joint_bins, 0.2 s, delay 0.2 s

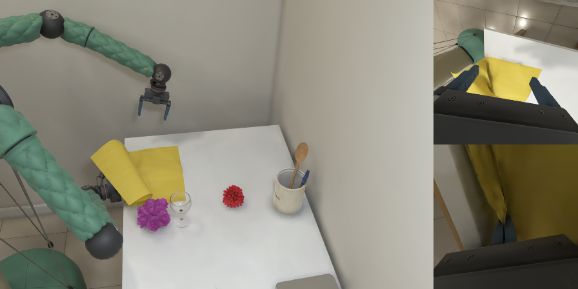R joints 3 51 -66 110 -62 -95 26, 490 -371 24, 84 -55 -5, 4 -4 100, 2. L joints 83 -4 -114 60 -68 78 -77, 767 -223 164, -34 6 -94, 63 -72 -27, 110. Torso joints 860. Camera -340 -1418 1446, 59 44 -67, 60 -80 1

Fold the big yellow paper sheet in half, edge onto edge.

128 136 135 145 156 135 121 0 128 128 128 128 128 128 128 254 128
